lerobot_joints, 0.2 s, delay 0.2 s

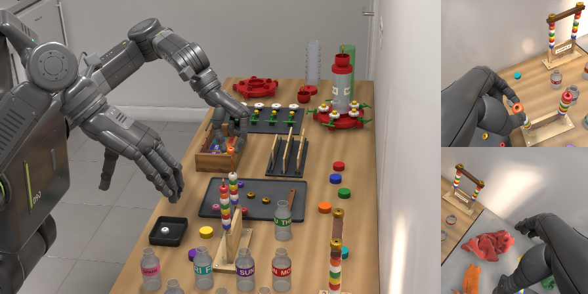R joints 134 58 -78 98 -87 103 -140, 437 -303 432, 0 0 -100, 100 0 0, 96, tips 15 -12 123, 21 106 124, 4 106 125, -13 107 122, -28 104 102. L joints 129 57 -105 116 87 -60 70, 486 162 261, 0 -34 -94, -100 1 0, 7, tips 16 -30 124, 15 -60 125, 7 -45 63, -10 -43 55, -22 -42 51. Torso joints 233. Base. Camera 745 -1080 914, -20 87 -46, 98 20 -5
{"right_j1.pos": 133.9, "right_j2.pos": 58.4, "right_j3.pos": -77.9, "right_j4.pos": 98.3, "right_j5.pos": -87.4, "right_j6.pos": 103.1, "right_j7.pos": -139.8, "right_grip.pos": 100, "right_thumb_x.pos": 15.0, "right_thumb_y.pos": -12.0, "right_thumb_z.pos": 123.1, "right_index_x.pos": 21.1, "right_index_y.pos": 105.6, "right_index_z.pos": 124.2, "right_middle_x.pos": 3.9, "right_middle_y.pos": 106.3, "right_middle_z.pos": 125.3, "right_ring_x.pos": -12.5, "right_ring_y.pos": 106.7, "right_ring_z.pos": 121.6, "right_little_x.pos": -28.1, "right_little_y.pos": 104.4, "right_little_z.pos": 102.2, "left_j1.pos": 128.8, "left_j2.pos": 57.0, "left_j3.pos": -105.3, "left_j4.pos": 116.1, "left_j5.pos": 87.1, "left_j6.pos": -59.8, "left_j7.pos": 69.6, "left_grip.pos": 8, "left_thumb_x.pos": 15.5, "left_thumb_y.pos": -30.4, "left_thumb_z.pos": 124.1, "left_index_x.pos": 15.5, "left_index_y.pos": -60.5, "left_index_z.pos": 125.4, "left_middle_x.pos": 6.7, "left_middle_y.pos": -44.8, "left_middle_z.pos": 62.8, "left_ring_x.pos": -10.4, "left_ring_y.pos": -43.4, "left_ring_z.pos": 55.5, "left_little_x.pos": -22.1, "left_little_y.pos": -42.1, "left_little_z.pos": 50.8, "t1.pos": 233.4, "forward.pos": 0.0, "left.pos": 0.0, "turn_left.pos": 0.0}

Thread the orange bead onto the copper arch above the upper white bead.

{"right_j1.pos": 133.9, "right_j2.pos": 58.4, "right_j3.pos": -77.9, "right_j4.pos": 98.3, "right_j5.pos": -87.4, "right_j6.pos": 103.1, "right_j7.pos": -139.8, "right_grip.pos": 100, "right_thumb_x.pos": 14.9, "right_thumb_y.pos": -12.0, "right_thumb_z.pos": 123.1, "right_index_x.pos": 21.1, "right_index_y.pos": 105.6, "right_index_z.pos": 124.2, "right_middle_x.pos": 3.9, "right_middle_y.pos": 106.3, "right_middle_z.pos": 125.3, "right_ring_x.pos": -12.6, "right_ring_y.pos": 106.7, "right_ring_z.pos": 121.6, "right_little_x.pos": -28.2, "right_little_y.pos": 104.3, "right_little_z.pos": 102.2, "left_j1.pos": 126.7, "left_j2.pos": 57.8, "left_j3.pos": -106.2, "left_j4.pos": 117.5, "left_j5.pos": 84.1, "left_j6.pos": -58.0, "left_j7.pos": 70.8, "left_grip.pos": 0, "left_thumb_x.pos": 16.5, "left_thumb_y.pos": -42.2, "left_thumb_z.pos": 121.0, "left_index_x.pos": 17.5, "left_index_y.pos": -49.6, "left_index_z.pos": 122.5, "left_middle_x.pos": 6.6, "left_middle_y.pos": -45.0, "left_middle_z.pos": 63.4, "left_ring_x.pos": -10.7, "left_ring_y.pos": -43.7, "left_ring_z.pos": 55.4, "left_little_x.pos": -21.6, "left_little_y.pos": -42.1, "left_little_z.pos": 50.7, "t1.pos": 233.4, "forward.pos": 0.0, "left.pos": 0.0, "turn_left.pos": 0.0}
